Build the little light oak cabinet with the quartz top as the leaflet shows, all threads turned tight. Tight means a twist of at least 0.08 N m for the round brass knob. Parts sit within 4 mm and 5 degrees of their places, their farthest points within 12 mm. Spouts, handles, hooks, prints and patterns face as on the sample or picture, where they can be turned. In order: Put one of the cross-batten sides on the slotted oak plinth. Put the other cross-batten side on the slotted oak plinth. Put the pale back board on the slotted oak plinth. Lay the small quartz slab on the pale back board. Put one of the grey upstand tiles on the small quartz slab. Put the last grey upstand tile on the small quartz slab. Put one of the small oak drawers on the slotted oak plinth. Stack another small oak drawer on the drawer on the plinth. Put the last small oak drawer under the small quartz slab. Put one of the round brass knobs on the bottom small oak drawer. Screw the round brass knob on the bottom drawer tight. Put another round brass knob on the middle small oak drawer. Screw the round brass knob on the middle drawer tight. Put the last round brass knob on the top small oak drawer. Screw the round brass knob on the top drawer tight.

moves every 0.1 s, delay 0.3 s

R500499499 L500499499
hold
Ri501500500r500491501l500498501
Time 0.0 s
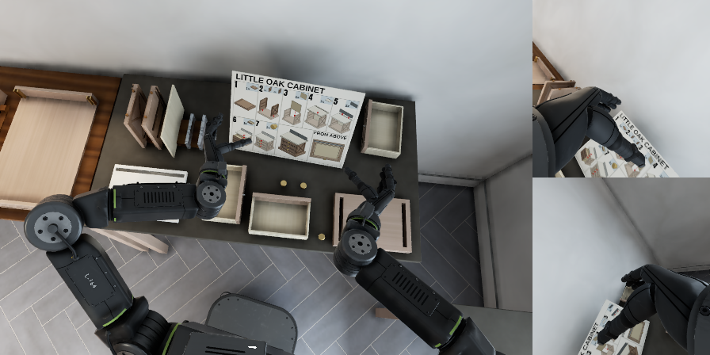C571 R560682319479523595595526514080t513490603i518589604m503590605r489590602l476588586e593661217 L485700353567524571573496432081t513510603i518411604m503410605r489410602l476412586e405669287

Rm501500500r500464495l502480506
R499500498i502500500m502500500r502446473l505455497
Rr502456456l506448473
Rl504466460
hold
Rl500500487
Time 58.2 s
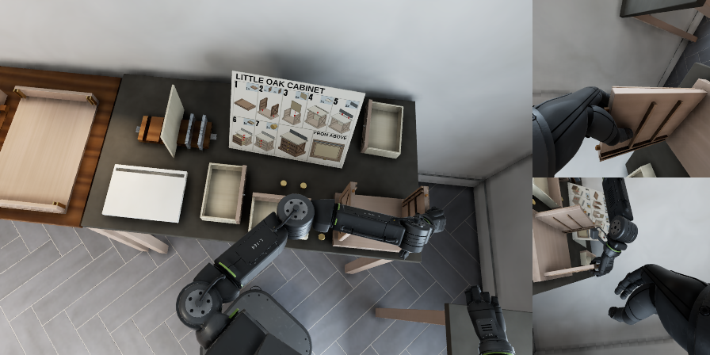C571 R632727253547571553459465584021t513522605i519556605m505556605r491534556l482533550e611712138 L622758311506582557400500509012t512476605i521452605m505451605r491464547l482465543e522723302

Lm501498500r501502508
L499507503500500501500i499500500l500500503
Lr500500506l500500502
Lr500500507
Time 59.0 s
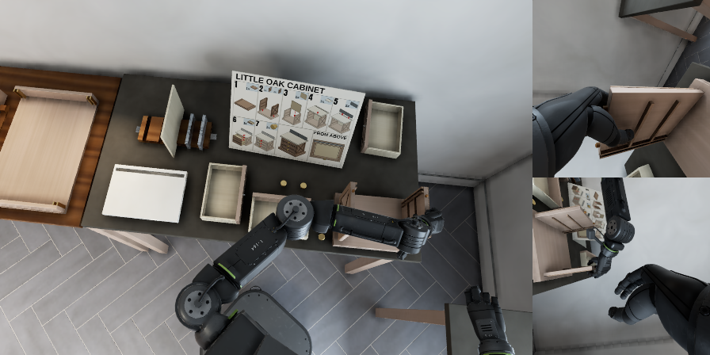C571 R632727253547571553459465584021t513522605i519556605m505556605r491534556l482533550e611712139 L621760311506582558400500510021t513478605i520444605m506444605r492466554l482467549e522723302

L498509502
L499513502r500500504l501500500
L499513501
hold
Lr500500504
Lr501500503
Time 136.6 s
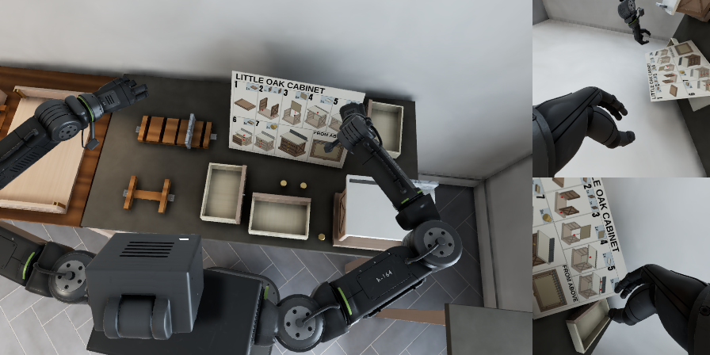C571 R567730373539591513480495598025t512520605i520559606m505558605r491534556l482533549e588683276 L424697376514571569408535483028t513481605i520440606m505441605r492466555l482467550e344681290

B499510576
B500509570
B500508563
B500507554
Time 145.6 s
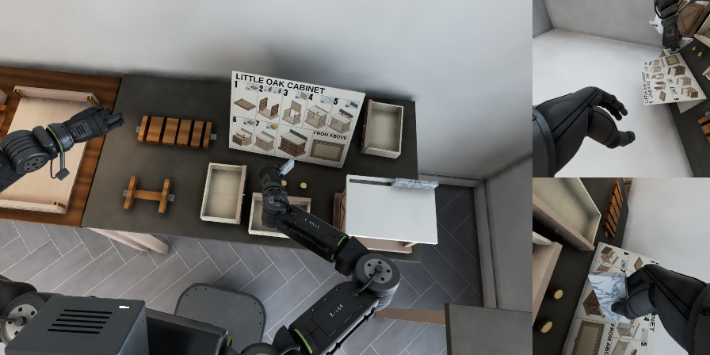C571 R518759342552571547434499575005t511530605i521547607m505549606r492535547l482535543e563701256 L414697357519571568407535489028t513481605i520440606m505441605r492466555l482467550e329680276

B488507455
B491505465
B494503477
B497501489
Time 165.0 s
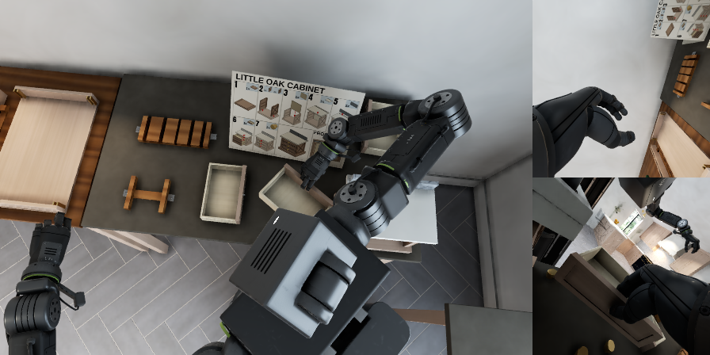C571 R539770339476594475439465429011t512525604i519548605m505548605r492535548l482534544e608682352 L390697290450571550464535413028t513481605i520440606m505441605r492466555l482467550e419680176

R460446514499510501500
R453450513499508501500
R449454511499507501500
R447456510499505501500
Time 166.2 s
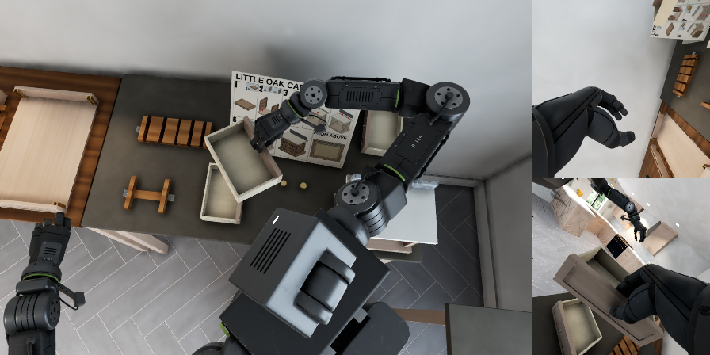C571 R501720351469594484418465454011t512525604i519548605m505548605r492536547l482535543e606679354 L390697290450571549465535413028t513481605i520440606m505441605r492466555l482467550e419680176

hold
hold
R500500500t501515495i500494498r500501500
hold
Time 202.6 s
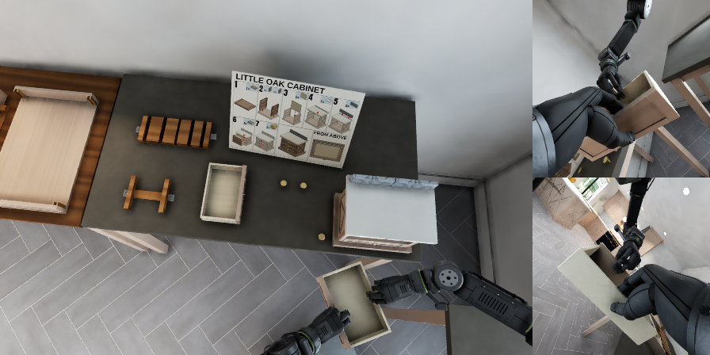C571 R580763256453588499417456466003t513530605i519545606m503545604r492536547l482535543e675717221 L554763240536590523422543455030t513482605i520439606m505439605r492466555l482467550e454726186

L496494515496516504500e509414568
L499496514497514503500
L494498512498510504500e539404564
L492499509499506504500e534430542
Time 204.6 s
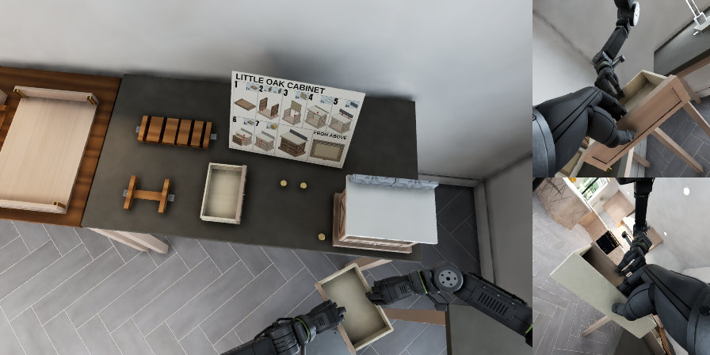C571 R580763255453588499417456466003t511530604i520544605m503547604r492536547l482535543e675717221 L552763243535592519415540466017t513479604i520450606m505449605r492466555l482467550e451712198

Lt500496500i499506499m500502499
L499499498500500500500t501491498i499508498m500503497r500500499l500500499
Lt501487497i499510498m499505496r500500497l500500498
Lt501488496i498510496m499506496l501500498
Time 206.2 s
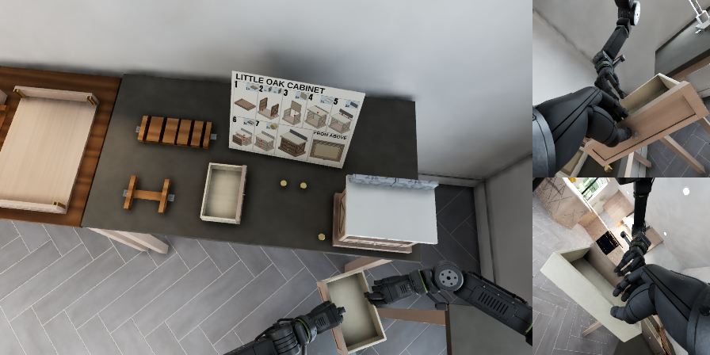C571 R580763256453588499417455466019t510523604i520554605m502556605r492536548l482535544e675717221 L552763243535591519415540466008t511474604i521455605m505453605r492466549l482467544e451714197

Rm501500500 Lt504488497r499499499l500499499
Rr500500502
Rr500500502l500500501
hold
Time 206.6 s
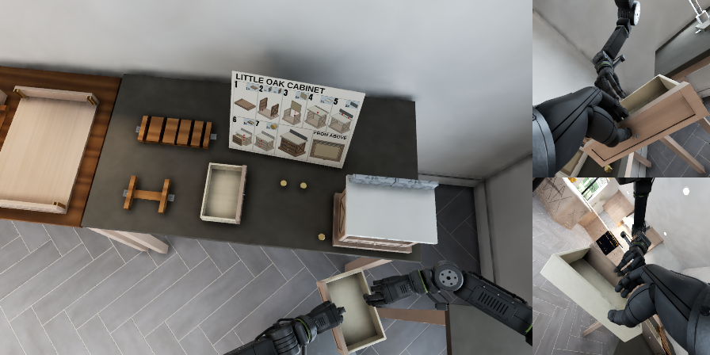C571 R580763256453588499417455466030t512518604i520561605m505560605r492534552l482533548e675717221 L552763243535591519415540466008t511474604i521455605m505453605r492465548l482466543e451714197

R500499499r500500502
R500490499l500501501
R500478499
R495464507502502500500
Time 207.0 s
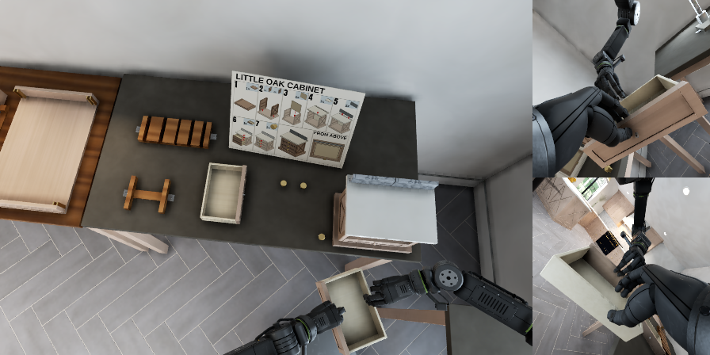C571 R580763256453588499417455466030t512518604i520561605m505560605r492534554l482532549e675717221 L552763243535591519415540466008t512474604i521455606m505453605r491465547l482465543e451714197

R489455517504505500500
R483450529506508500500e496489520 L504499500500497499500
R480449536508511500500 L509500502500493499500t504488497i497509497r500499499
R483448538509513500500 L516501503499488499500
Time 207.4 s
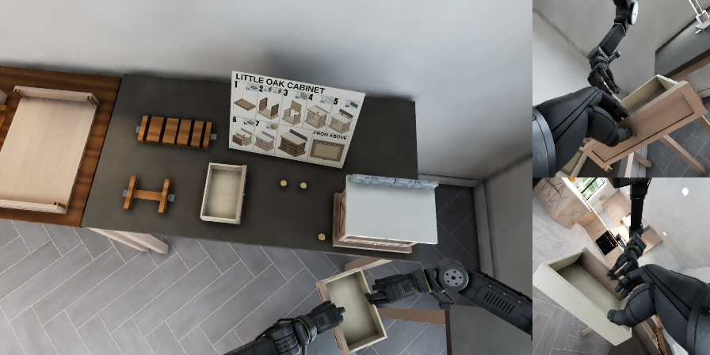C571 R580757256453588500417456466030t512518604i520561605m505560605r492534555l482533550e676714222 L552763243535591519415540466008t512474604i521455606m505453605r491465547l482465543e451714197

R489446538511514500500 L521501504499485499500
R501445536512515500500 L524501505499483499500
R512446535513516500500 L525501506499481499500
R525450533513516500500 L525501507499481499500
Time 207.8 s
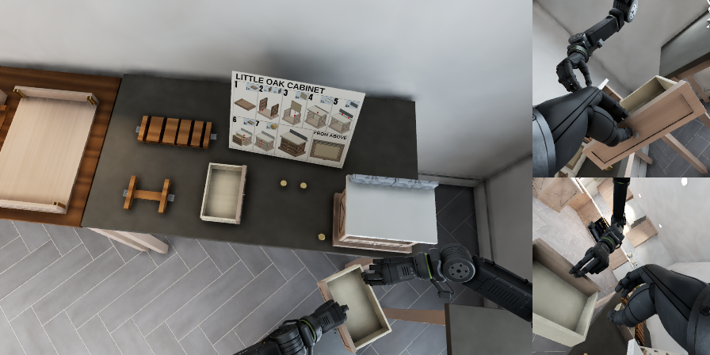C571 R574738270455588514412459474030t512518604i520561605m505560605r492534556l482533550e674710229 L555763245534592521418540458008t512475604i520454606m505453605r491464547l482465542e454720194

R535454531513517500500 L525501507500481499500
R541458531513517500500 L525501507500481499500
R543462531513517500500 L525501506500481499500
R535462534514517499500 L525501506499481499500
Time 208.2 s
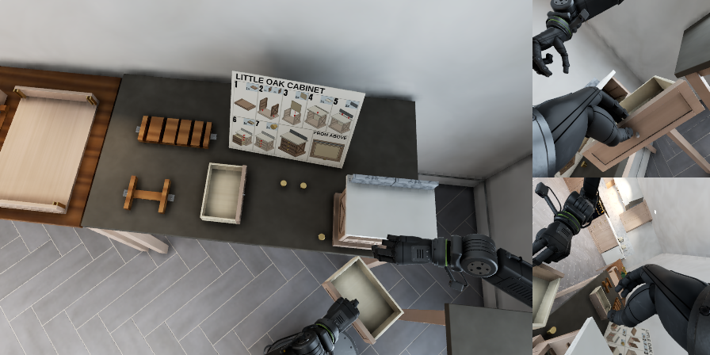C571 R579720283460585535408463485030t512518604i520561605m505560605r492534556l482533550e676702232 L564764247530592526429540441008t513475604i520454606m505453605r491464547l482465542e466736189

R524460538514517499500 L524501506499481499500
R509462536513516499500 L524501507499481499500
R497468532510513500500 L525501508499482499500
R492478522507509500500 L526501508500482499500
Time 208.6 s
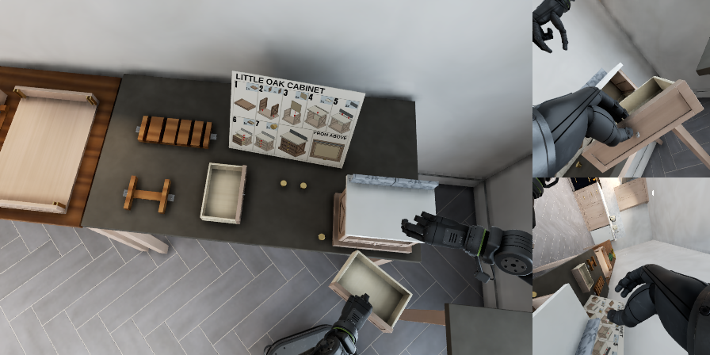C571 R593706295470578555406465498030t512518604i520561605m505560605r492534556l482533550e683681225 L572765250524592531444539427008t513475604i520454606m505453605r491464547l482465542e481747185

R492488511 L525501507500482499500
L523500505500483499500e546506495
L520500503500485499500
L515499501500489499500i498510496m500505498
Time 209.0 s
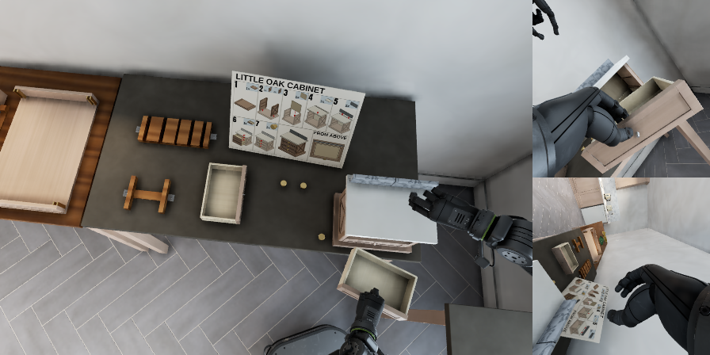C571 R593696307478571567407465507030t512518604i520561605m505560605r492534556l482533550e679693231 L581766254518592534462538416008t513475604i520454606m505454605r491464547l482465542e499754182

hold
L502499500
hold
hold
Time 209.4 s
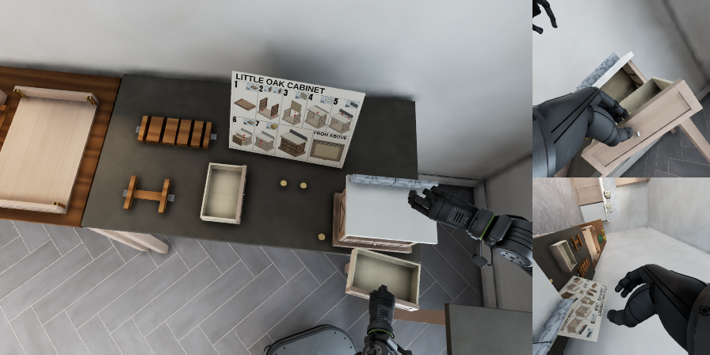C571 R593695307479571567407465508030t512518604i520561605m505560605r492534556l482533550e678694232 L587767255512592536477538410008t513475604i520454606m505454605r491464547l482465542e513755180

hold
hold
hold
R499499498 L499498498
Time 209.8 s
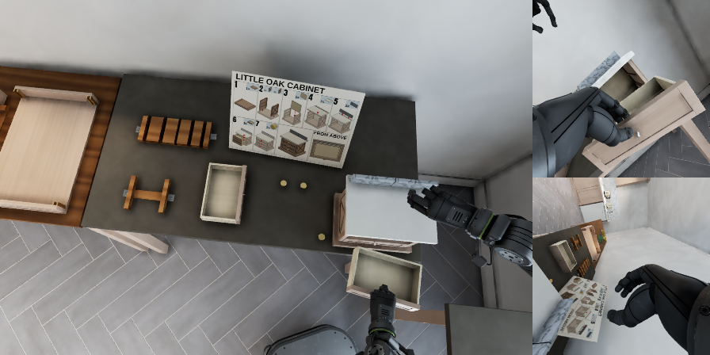C571 R593695307479571567407465508030t512518604i520561605m505560605r492534556l482533550e678695232 L588767256512593536478538410008t513475604i521455606m506454606r491464547l482465542e514755180

hold
hold
hold
L500500502503498499500
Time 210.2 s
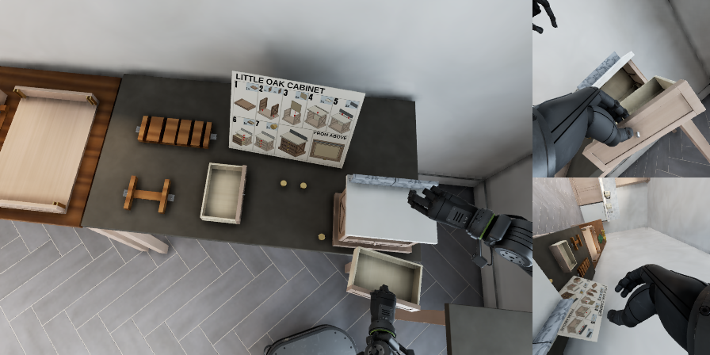C571 R593695307479571567407465508030t512518604i520561605m505560605r492534556l482533550e678695232 L588767256512592536478538410008t513475604i521455606m506454606r491464547l482465542e514755180

L500502507506495498500
L501504512508493497500
R499499498 L501504515509493496500e504498505
L501503518507495497500e499496518
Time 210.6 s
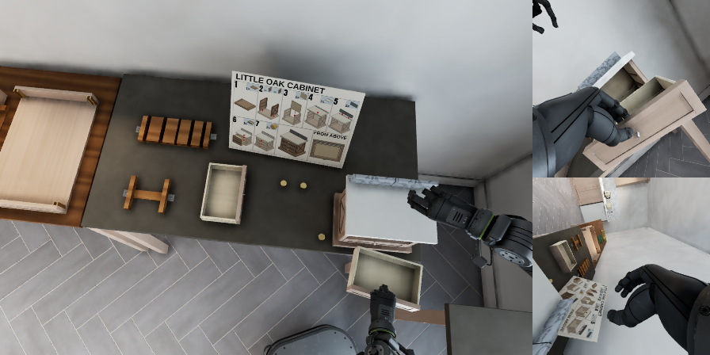C571 R593695307479571567407465508030t512518604i520561605m505560605r492534556l482533550e678695232 L588767256512592537479539411008t513475604i521455606m506453606r491464547l482465542e514755180

L501501520504497498500e496493527
L498499518502496499500e497493526
L496498514501495500500e500494519
L493498508500492500500e502496512
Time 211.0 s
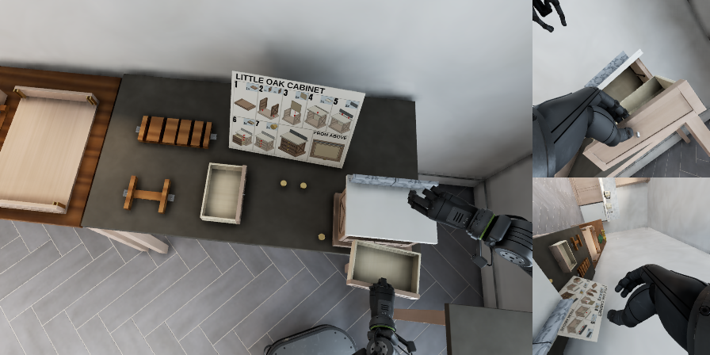C571 R593695307479571567407465508030t512518604i520561605m505560605r492534556l482533550e678694232 L588768261512588545486547413008t513475604i521455606m506454606r491464547l482465542e516755181

L493499505500492500500e503496509
L495499506500493500500e502495511
L499499509e502494515
L502498512e501493518
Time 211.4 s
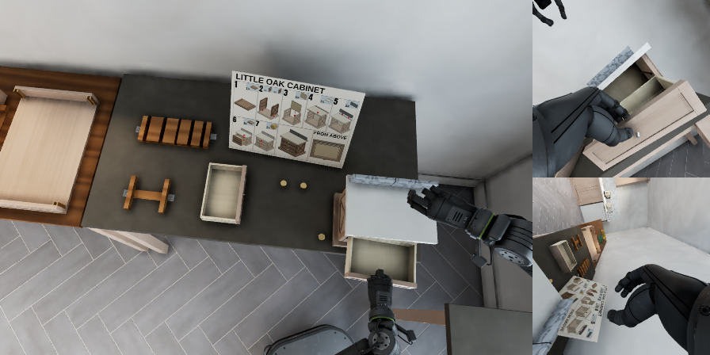C571 R593695307479571567407465508030t512518604i520561605m505560605r492534556l482533550e678695232 L587768268509588547493548412008t513475604i521455606m506453606r491464547l482465542e515753188

R499499499 L502498512e501493517
L501498509e500495512
hold
hold
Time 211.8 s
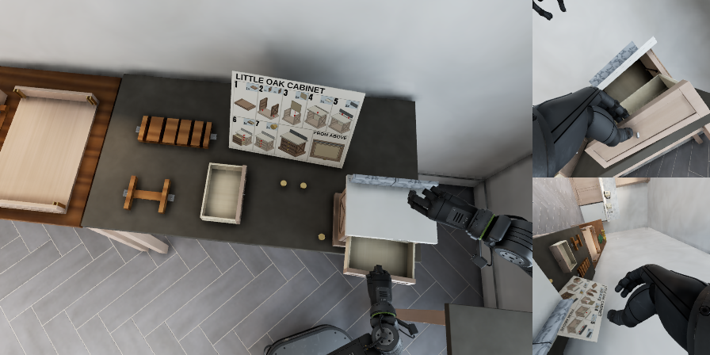C571 R593695307479571567407465508030t512518604i520561605m505560605r492534556l482533550e678695232 L587768271507588547497548412008t513475604i521455606m506453606r491464547l482465542e516751193

hold
hold
L502500507502502500500e499494511
L505501516503503500500e498488523
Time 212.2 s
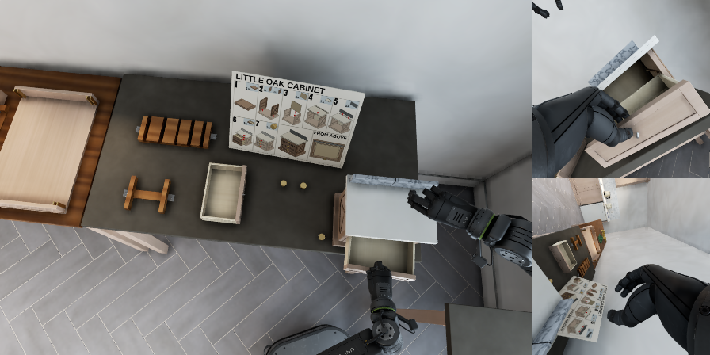C571 R593695307479571567407465508030t512518604i520561605m505560605r492534556l482533550e678695232 L587768273507588547497548412008t513475604i521455606m506453606r491464547l482465542e516750196

L507500526503503500500e498480535
L507500530502503500500e500476539
L506499529e502475536
L504499524e504478529
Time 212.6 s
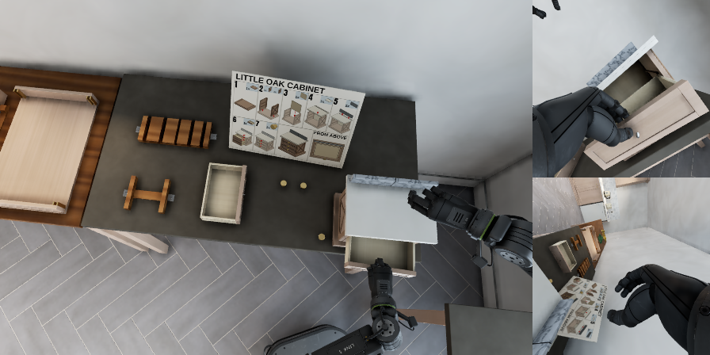C571 R593695307479571567407465508030t512518604i520561605m505560605r492534556l482533550e678694232 L588769276508587549495549413008t513475604i521455606m506453606r491464547l482465542e515749199

L503498515e503485518
hold
hold
L499498498
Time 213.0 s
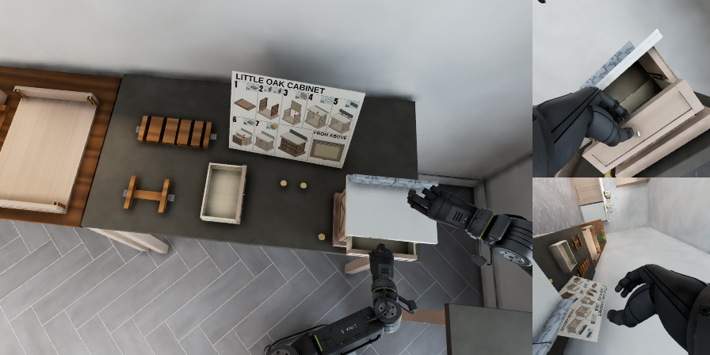C571 R593695307479571567407465508030t512518604i520561605m505560605r492534556l482533550e678694232 L590769286508587549493550414008t514475604i521455606m506454606r491464547l482465542e516741211

hold
Lt502490497i497508497m499503499
Lt501497499i499503499m500501499
Lt500501500i500499500m500499500
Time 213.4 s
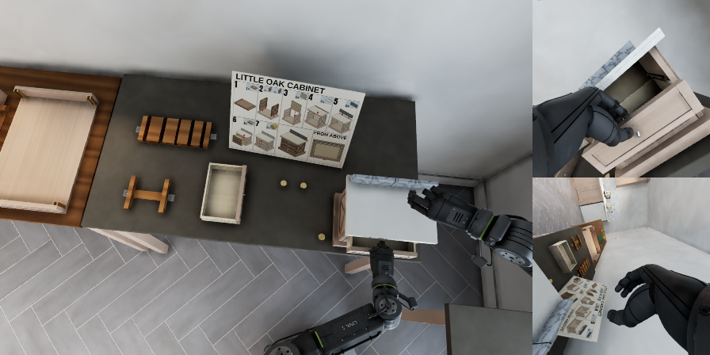C571 R593695307479571567407465508030t512518604i520561605m505560605r492534556l482533550e678694232 L591769288509587549493550414008t514475604i521455606m506454605r491464547l482465542e516739213

Lt500501500i501499500
Lt500501500i500498500m500498500
Lt500502500i500498500m500497500
Lt500505500i500493500m500493500r500501501l500500501
Lt500508500i500487499m500489500l501502502
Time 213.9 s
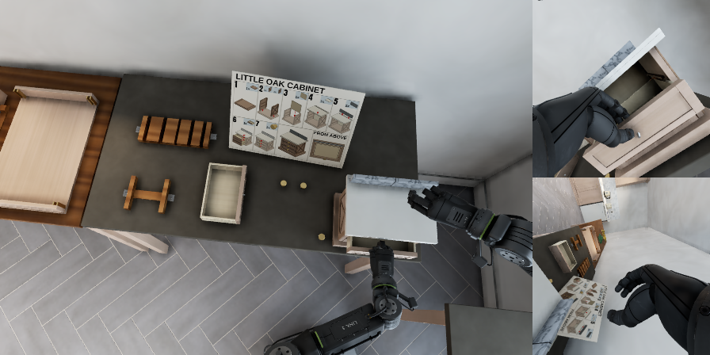C571 R593695307479571567407465508030t512518604i520561605m505560605r492534556l482533550e678694232 L591769288509587549493550414011t513477604i521453606m506453606r491464547l482465542e516739213

Li499489499r500502505l500501503
Lt499504500r500501504l500502505
Lt499500500
Lt499498500r500499503
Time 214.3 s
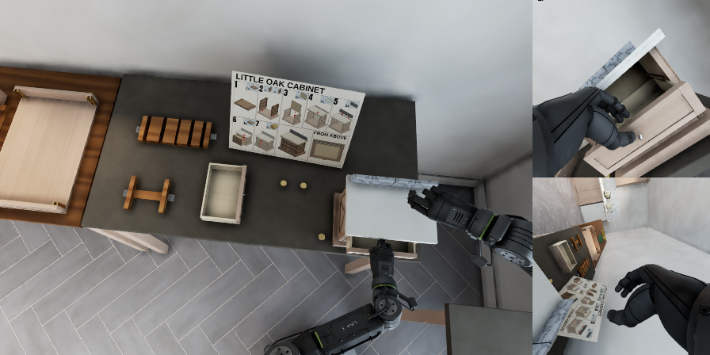C571 R593695307479571567407465508030t512518604i520561605m505560605r492534556l482533550e678694232 L591769288509586550493550414027t513484604i521444606m506444606r491465548l482466544e516739213

Lt500496500r500499503l501500502
Lt500496500i500501500
L499497498r500500502
L499488497l500500501
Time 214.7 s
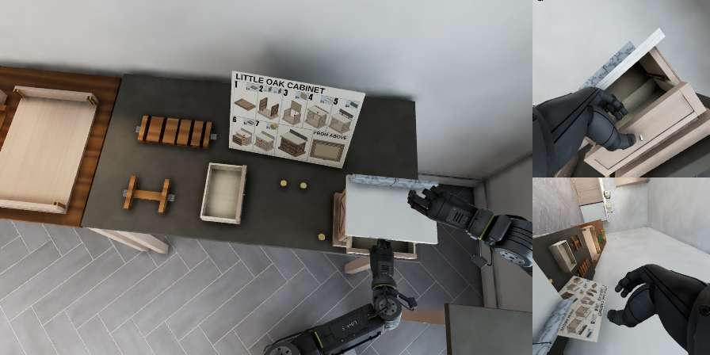C571 R593695307479571567407465508030t512518604i520561605m505560605r492534556l482533550e678694232 L591769288509586550493550414032t512484604i520440605m506441606r492465552l481467548e516739213

L498480492r500501501
L497483478502501500500
L494493465505502499500e483511488
L492507467511505499500
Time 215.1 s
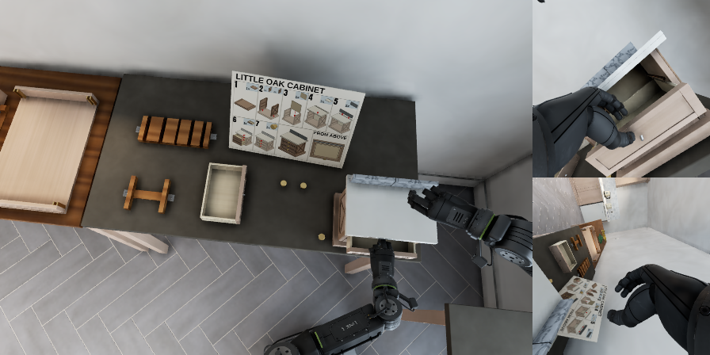C571 R593695307479571567407465508030t512518604i520561605m505560605r492534556l482533550e678694232 L591768287509586550493550414028t513482604i520441605m506441606r492465555l482467549e516739213

L491516479516507498500
L491522491520509497500
L491524495521510496500
L492524496521510496500
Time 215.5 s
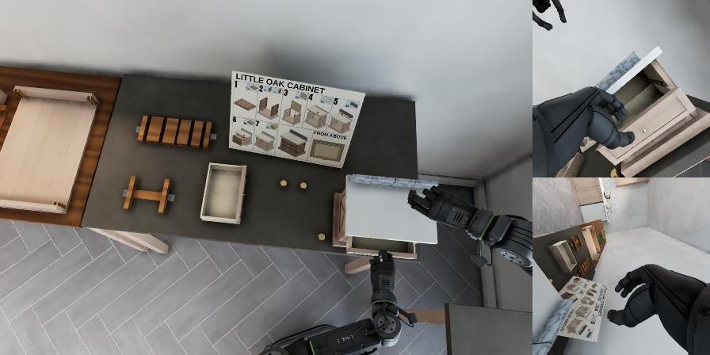C571 R593695307479571567407465508030t512518604i520561605m505560605r492534556l482533550e678694232 L589765278511582556491557418028t513481604i520441605m506441606r492466555l482467550e510742210

L492523496521510497500e492502496
L492522498520510497500e498499501
L494519503518509498500
L497512514512507498500
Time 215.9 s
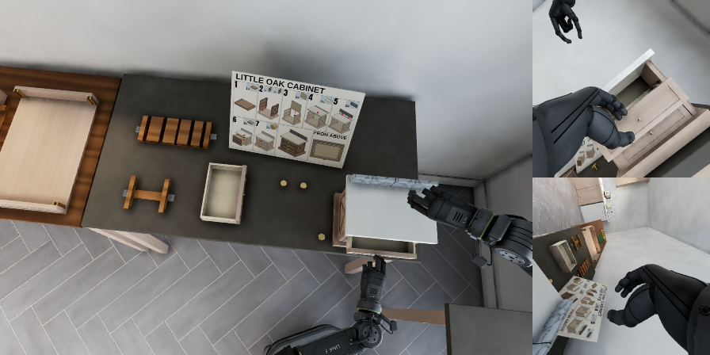C571 R593695307479571567407465508030t512518604i520561605m505560605r492534556l482533550e678695232 L587773277522566572485575436028t513481604i520441605m506441606r492466555l482467550e504745205

L501505526
L502500532e520496509
L503499532e521497505
L502499524e518499502
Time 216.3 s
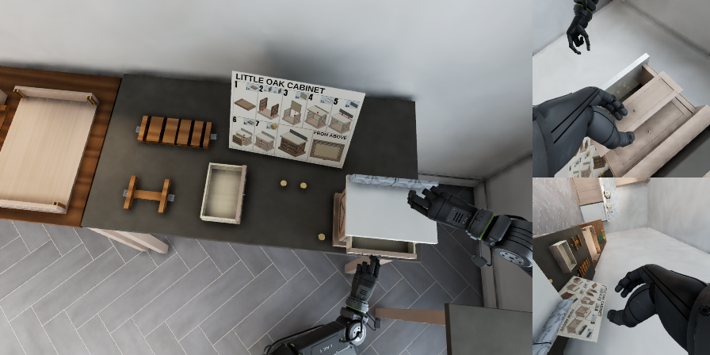C571 R593695307479571567407465508030t512518604i520561605m505560605r492534556l482533550e678694232 L585779280530550581482586453028t513481604i520441605m506441606r492466555l482467550e505744206

L501499516m499499500e514499502
L500499508m499498500
hold
L499499500
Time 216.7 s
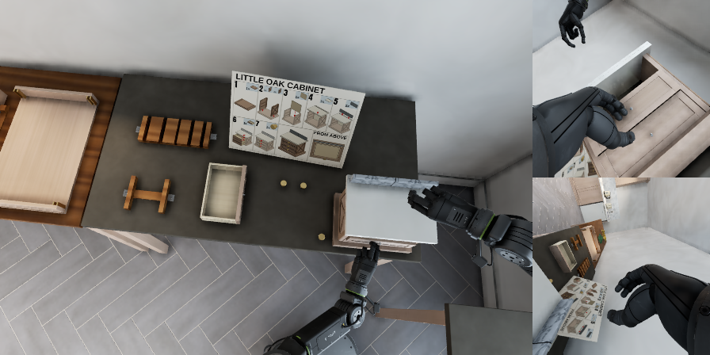C571 R593695307479571567407465508030t512518604i520561605m505560605r492534556l482533550e678694232 L587779291531550581482587454027t513481604i520441605m506442605r492466555l482467550e511743208

Lm500497500
hold
L499499498m500496501
L498499490
L497499480
L496499472m500499500
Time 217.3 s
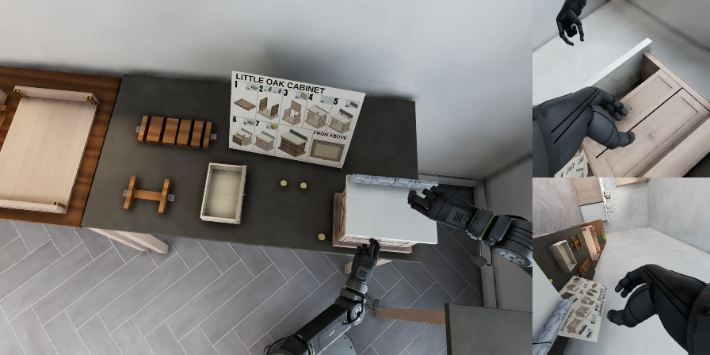C571 R593695307479571567407465508030t512518604i520561605m505560605r492534556l482533550e678694232 L587779292531550581482587454027t513481604i520441605m505442604r492466555l482467550e513743208

L496499471m500501500
L497499479m500502500
L499499489
hold
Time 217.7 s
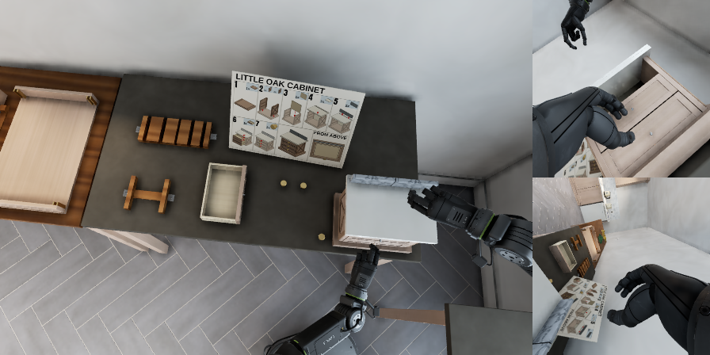C571 R593695307479571567407465508030t512518604i520561605m505560605r492534556l482533550e678694232 L586779286531550581482587453029t513481604i520441605m505438605r492466555l482467550e510745206

hold
hold
hold
hold
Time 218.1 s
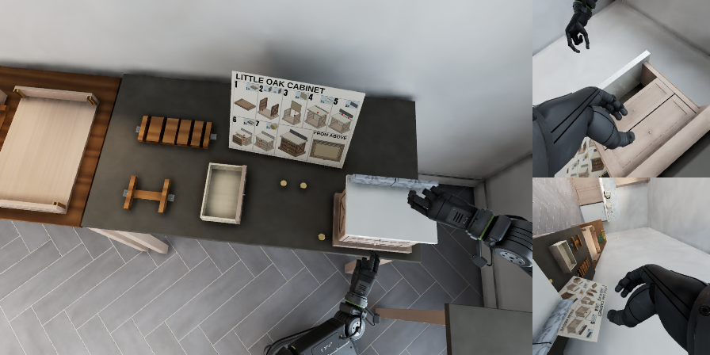C571 R593695307479571567407465508030t512518604i520561605m505560605r492534556l482533550e678694232 L585779282531550581482587453028t513481604i520441605m505440606r492466555l482467550e507746203

L491491497499500503500
L482482496498500506500
L469471494498500510500
L459464493497500512500e448491494
L451460493497500514500e442485496
